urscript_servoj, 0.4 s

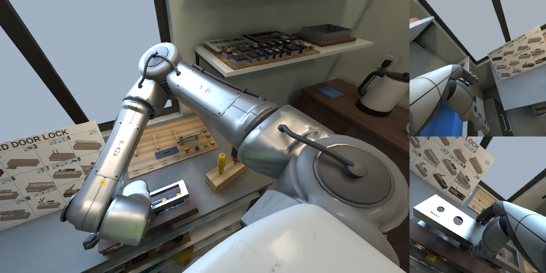R joints 93 21 -98 127 -126 99 -36, 403 -14 130, 4 -1 -100, 96 -26 4, 51, tips 13 17 134, 26 84 136, 7 84 135, -11 46 60. L joints -16 86 59 129 95 -95 33, 405 514 466, 0 0 -100, -100 0 0, 104, tips 9 10 133, 25 -112 135, 7 -113 135, -11 -113 131. Torso joints 723. Base. Head -39 46. Camera 117 -48 663, 54 -44 -72, -63 -78 0
servoj([1.6252, 0.3697, -1.7115, 2.2126, -2.2073, 1.7306, -0.6357]) # right
rq_move(130) # right
set_thumb([0.013, 0.017, 0.134]) # right
set_index([0.026, 0.084, 0.136]) # right
set_middle([0.007, 0.084, 0.135]) # right
set_ring([-0.011, 0.046, 0.060]) # right
servoj([-0.2770, 1.4970, 1.0245, 2.2511, 1.6535, -1.6541, 0.5678]) # left
rq_move(0) # left
set_thumb([0.009, 0.010, 0.133]) # left
set_index([0.025, -0.112, 0.135]) # left
set_middle([0.007, -0.113, 0.135]) # left
set_ring([-0.011, -0.113, 0.131]) # left
set_torso([0.723])
set_base([0.000, 0.000, 0.0000])
set_head([-0.6784, 0.7996])

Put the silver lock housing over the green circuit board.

servoj([1.6622, 0.2375, -1.8337, 2.1630, -2.2334, 1.7450, -0.5108]) # right
rq_move(167) # right
set_thumb([0.017, 0.053, 0.124]) # right
set_index([0.024, 0.066, 0.132]) # right
set_middle([0.006, 0.067, 0.130]) # right
servoj([-0.2760, 1.4997, 1.0257, 2.2501, 1.6556, -1.6551, 0.5691]) # left
set_torso([0.722])
set_base([0.000, 0.000, -0.0003])
